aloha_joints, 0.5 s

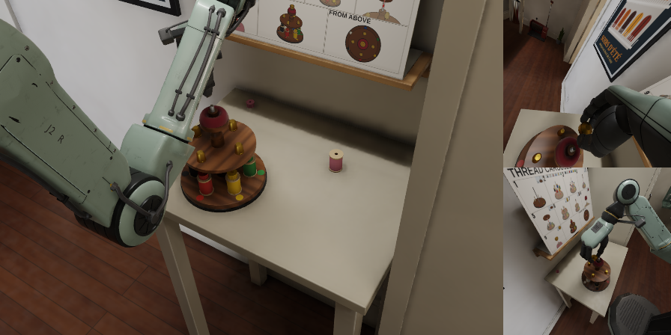R joints -16 11 117 31 -105 -42, 484 234 238, -3 -2 -100, 28 96 -2, 21, tips 19 36 148, 30 76 150, 8 75 150, -13 51 67. Torso joints 787. Camera 41 -454 800, 44 56 -70, 74 -67 -8
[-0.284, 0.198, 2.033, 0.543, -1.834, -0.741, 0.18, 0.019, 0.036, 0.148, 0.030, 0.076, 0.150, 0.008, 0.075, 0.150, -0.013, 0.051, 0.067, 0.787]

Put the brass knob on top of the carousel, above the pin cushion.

[-0.209, 0.183, 2.056, 0.582, -1.900, -0.800, 0.06, 0.020, 0.047, 0.145, 0.029, 0.071, 0.149, 0.007, 0.070, 0.148, -0.013, 0.051, 0.067, 0.787]
